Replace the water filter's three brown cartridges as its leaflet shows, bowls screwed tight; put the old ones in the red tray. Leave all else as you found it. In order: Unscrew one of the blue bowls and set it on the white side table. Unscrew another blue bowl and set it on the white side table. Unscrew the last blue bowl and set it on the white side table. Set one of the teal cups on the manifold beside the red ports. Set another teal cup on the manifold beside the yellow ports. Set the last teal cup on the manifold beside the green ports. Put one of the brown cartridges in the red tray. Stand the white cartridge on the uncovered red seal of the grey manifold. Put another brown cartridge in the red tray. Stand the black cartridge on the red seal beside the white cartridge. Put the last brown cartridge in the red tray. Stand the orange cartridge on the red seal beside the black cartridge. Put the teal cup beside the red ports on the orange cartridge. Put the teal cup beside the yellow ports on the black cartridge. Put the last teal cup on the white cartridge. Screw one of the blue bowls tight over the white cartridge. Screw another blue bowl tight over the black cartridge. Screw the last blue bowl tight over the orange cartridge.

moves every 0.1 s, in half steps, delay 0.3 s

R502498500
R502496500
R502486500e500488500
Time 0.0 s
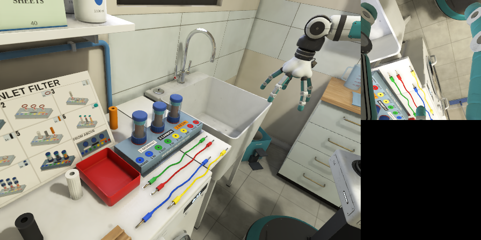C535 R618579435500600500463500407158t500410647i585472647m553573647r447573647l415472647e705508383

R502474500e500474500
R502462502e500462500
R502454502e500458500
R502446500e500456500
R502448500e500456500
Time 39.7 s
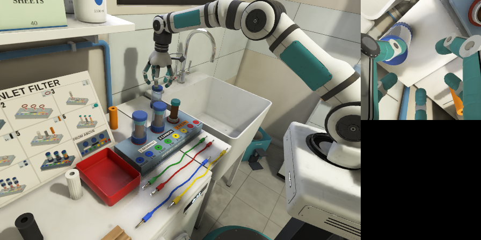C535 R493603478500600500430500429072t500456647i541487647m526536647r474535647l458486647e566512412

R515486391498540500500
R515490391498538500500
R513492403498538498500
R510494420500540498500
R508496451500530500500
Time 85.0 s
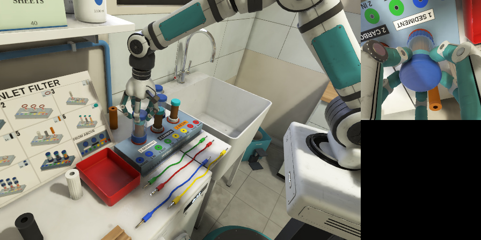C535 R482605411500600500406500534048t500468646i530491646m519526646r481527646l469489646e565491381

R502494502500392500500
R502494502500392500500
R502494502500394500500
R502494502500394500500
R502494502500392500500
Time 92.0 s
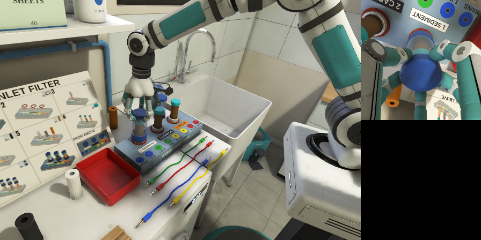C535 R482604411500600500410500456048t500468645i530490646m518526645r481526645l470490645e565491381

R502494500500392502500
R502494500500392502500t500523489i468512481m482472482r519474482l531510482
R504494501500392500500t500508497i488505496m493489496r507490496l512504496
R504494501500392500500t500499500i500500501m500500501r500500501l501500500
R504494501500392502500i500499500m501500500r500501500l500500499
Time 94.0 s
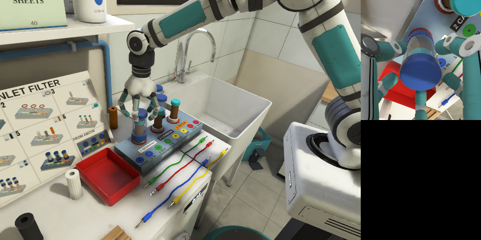C535 R482603411500600500542500409069t500458646i541486646m526534646r475535646l459487647e566491381

R504498501500606500500
R502498500500606500500
R502498500500608500500
R502498500500608500500
R504498501500606500500
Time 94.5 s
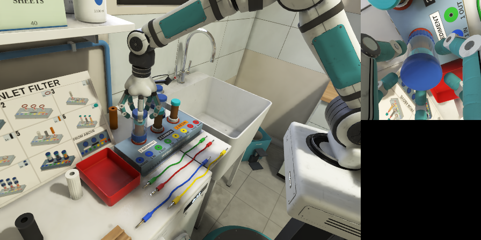C535 R482603411500600500446500416069t500458646i541486646m526534646r475535646l459487647e566491381

R504498501500606500500
R504498501500606500500
R502498500500608500500
R502498500500608500500
R502498500500606500500
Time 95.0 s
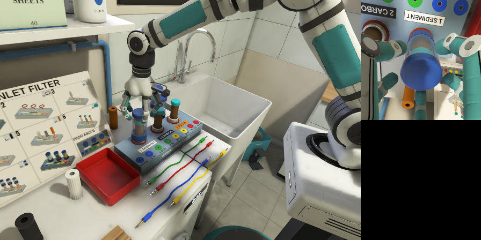C535 R482603411500600500401500489069t500458646i541486646m526534646r475535646l459487647e566491381

R502498502500606500500
R504498503500608500500
R504498501500608500500
R504498501500606500500
R502498500500606502500
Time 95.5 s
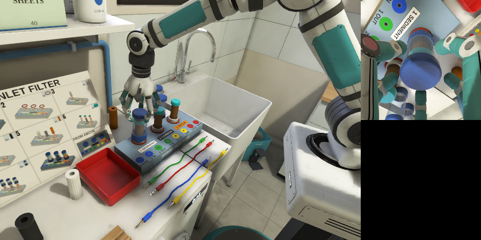C535 R481603411500600500444500583069t500458646i541486646m526534646r475535646l459487647e566491381

R502498500500608502500
R504498501500608500500
R504498501500606500500
R502498500500606500500
R502498500500608500500t500501501i499501501m499500501r500499501l502501500
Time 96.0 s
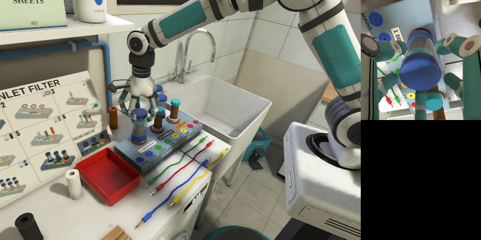C535 R481603411500600500539500592069t500458646i541486646m526534646r475535646l459487647e566491381

R502498500500608500500t500504501i496502501m497497501r502497501l505502500
R502498500500598500500t500508500i493503500m495494500r505494500l508503500
R504496501500526500500t500510500i490503500m494492500r506492500l510503500
R504498501500444500500t500506500i494502500m497495500r503496500l505501500
R502498502500402500500t500505500i495502500m497496500r503496500
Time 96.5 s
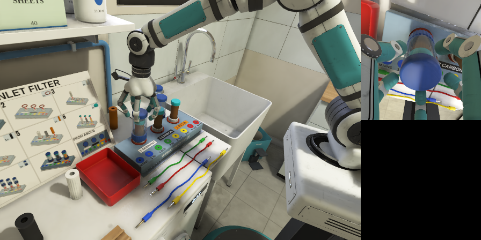C535 R481603411500600500598500517068t500459647i540487647m525534647r475534647l461488647e566491381

R504498501500394500500t500505498i495502498m497496498r503496498l506503498
R504498501500392500500t500516493i479506491m487482491r513482491l523508490
R504498501500392500500t500526487i467510481m480472481r521472481l535512480
R504496503500392500500t500526486i467510480m480472480r521471480l535511479
R504494503500392502500t500525487i468510481m480473481r519472481l534510480
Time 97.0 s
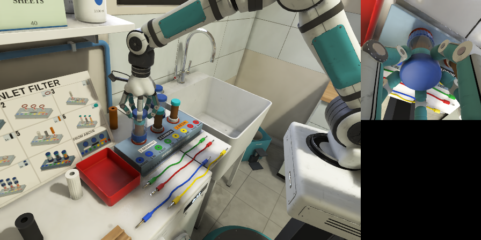C535 R481603411500600500585500553052t500467647i532490647m520528647r479528647l467489647e566491381

R504494503500394502500t500524488i469510482m481474483r518473483l533509481
R504494503500394500500m480474482r519473482l534509480
R504492503500392500500t500525487i468510481
R504492503500392500500
R504492503500392502500
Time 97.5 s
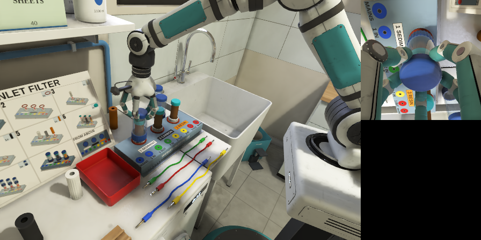C535 R481603411500600500501500600048t500468646i530490646m519526646r481527646l469491646e566491381

R504492503500392502500
R502492502500392502500
R502490502500394500500
R502496502500394500500r519471481
R502498500500392500500m480473481l535508479
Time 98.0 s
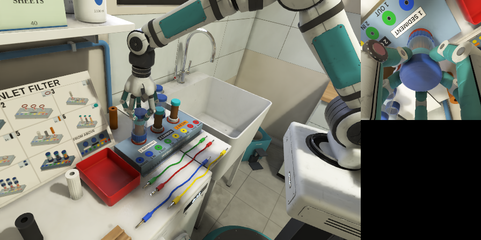C535 R482603411500600500417500555048t500468646i530491646m519526646r481527646l469491646e566491381

R502496500500392502500
R502496500500392502500
R504496501500398500500
R504496501500434500500
R502496500500474500500
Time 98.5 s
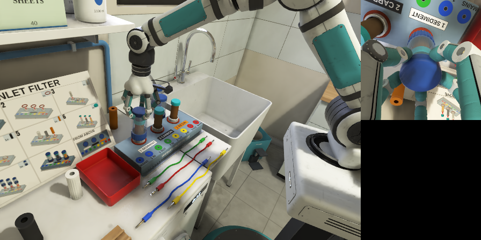C535 R481602411500600500408500461048t500468646i530491646m519526646r481526646l469490646e566491381

hold
hold
R504480501
R504458501500504500500
R504428501500516500500
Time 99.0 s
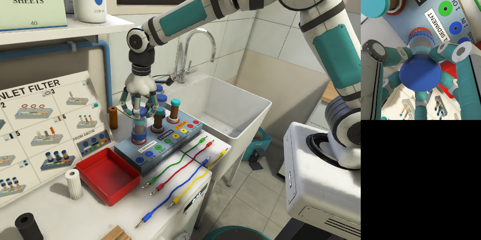C535 R481602411500600500438500421048t500468646i530491646m519526646r481526646l469490646e566491381

R502408500500530500500
R504402503500538500500
R505414505500540500500
R513446517500540500500
R522480531500540500500
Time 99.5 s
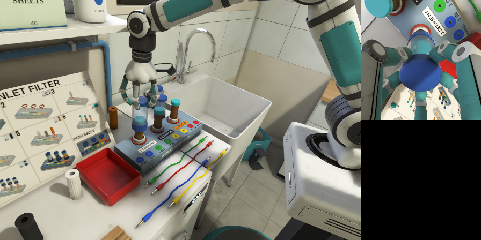C535 R482588411500600500430500429048t500468646i530491646m519526646r481526646l469490646e570487379

R535496560500540500500
R543496584500538500500
R534498598500538500500m479474482r518471481l536507480
R517504601500538500500
R494524595500540500500
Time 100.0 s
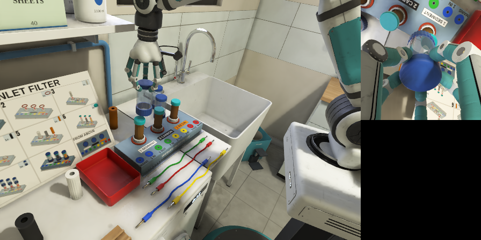C535 R486577418500600500408500460048t500468646i530491646m519526646r481526646l469490646e576483380

R473544584500540500500
R463568562502538500500i468508482m481473482r520472481l536509479
R467584542502538500500
R478594526502540500500
R491600516502540502500
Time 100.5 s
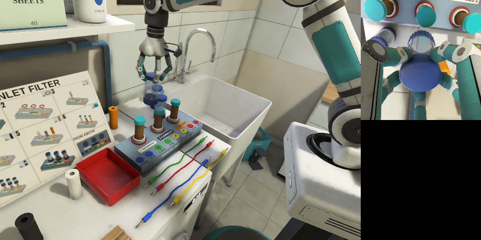C535 R487582443500600499400500495048t500468646i530491646m517526646r480526646l469489647e571492392

R500600508502538502500
R505592505500536500500
R504568503500522500500
R502544500t500520491i475506488m485479488r516478487l528507486
R502518498t500507498i491502497m495492497r506492497l510503497
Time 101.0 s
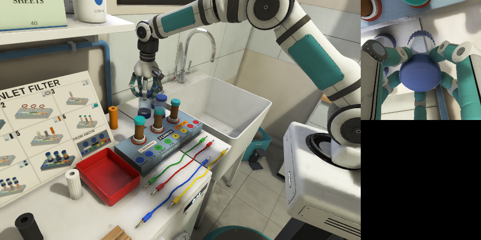C535 R482607450500600500405500531048t500468646i530491646m518526646r480526646l469489647e561506400

Rt500499500i500500501m500500501r500500501l500500501
R502502498500500500500i501500500m500501500r499500500l500499500
Rt500500499r499500499l500500499
Rt500500499i500500499m500500499r499500499l500500499
Rt500498499i502500499m501502499r499502499l498499499
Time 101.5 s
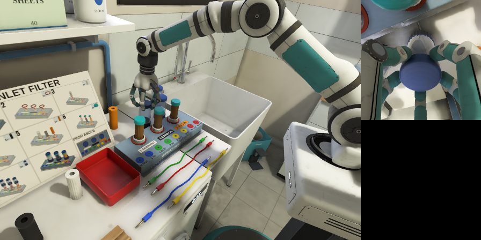C535 R482618451500600500409500541050t500467647i531490647m519527646r480527647l468489647e559510401

Rt500493500i506498500m504505500r496505500l494498500
Rt500493500i507497500m505506500r497506500l493498500
Rt500496501i505498501m503504501r498504501l496499500
Rr500501501l499500500
hold
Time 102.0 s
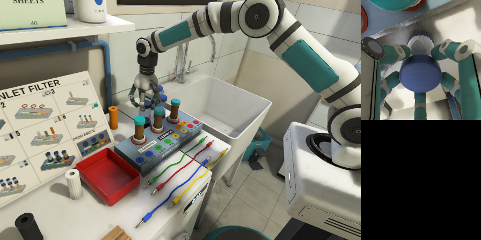C535 R482618451500600500409500541057t500463646i534489646m520530646r477529646l465488646e559511401

Rm500499500
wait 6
R502476498
R504454499t500502500i498501500m499499500r502498500l502501500
R520436500500492502500t500505500i495502500m497496500r503496500l505502500
R542432502500482500500t500509497i488504496m493490496r508490496l511504496
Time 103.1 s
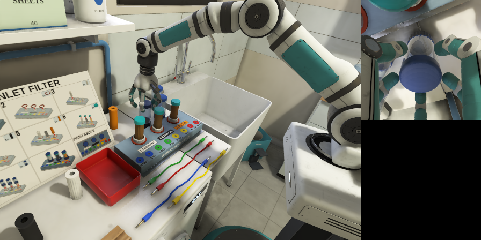C535 R482618451500600500409500541065t500459647i539487647m524533647r476533647l461487647e559511401

R569446503500478500500t500501500i499500500m500499500r501499500l501500500
R591470504500478500500t500502500i498500500m499499500r502498500l502500500
R601484506500478500500t500498502i503499502m502502502r498503502l498499502
R601490506500478500500t500500501l499500501
R585494503500478500500t500499500
